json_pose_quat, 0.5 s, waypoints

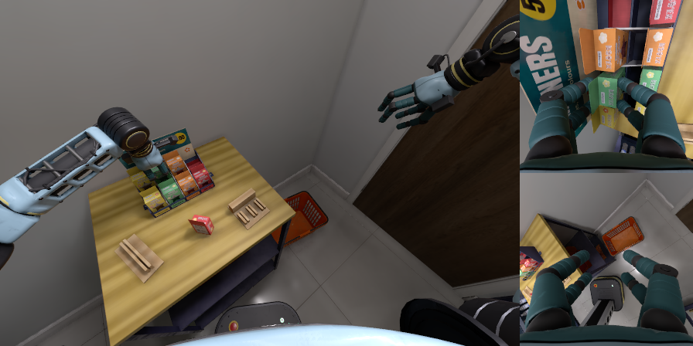R 531 -418 290, 39 25 -88, -14 -93 -33, 44, tips 19 -30 131, 19 30 132, -19 30 131, -19 -30 131. L 553 282 141, 37 20 -91, -80 -43 -42, 28, tips 19 22 131, 19 -23 131, -19 -21 131, -19 23 131. Base. Camera 130 -9 575, 64 -7 -77, -10 -99 0
{"right": {"position": [0.531, -0.418, 0.290], "rotation": [0.150, -0.965, 0.103, -0.188], "gripper": 0.044, "thumb": [0.019, -0.030, 0.131], "index": [0.019, 0.030, 0.132], "middle": [-0.019, 0.030, 0.131], "ring": [-0.019, -0.030, 0.131]}, "left": {"position": [0.553, 0.282, 0.141], "rotation": [0.182, -0.840, 0.499, -0.110], "gripper": 0.028, "thumb": [0.019, 0.022, 0.131], "index": [0.019, -0.023, 0.131], "middle": [-0.019, -0.021, 0.131], "ring": [-0.019, 0.023, 0.131]}, "base": [0.000, 0.000, 0.000]}

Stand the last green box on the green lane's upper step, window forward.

{"right": {"gripper": 0.045, "thumb": [0.019, -0.031, 0.131], "index": [0.019, 0.031, 0.132], "ring": [-0.019, -0.031, 0.131]}, "left": {"position": [0.553, 0.282, 0.138], "rotation": [0.182, -0.840, 0.499, -0.111], "gripper": 0.014, "thumb": [0.019, 0.020, 0.131], "index": [0.019, -0.020, 0.130], "middle": [-0.019, -0.019, 0.131], "ring": [-0.019, 0.020, 0.131]}}
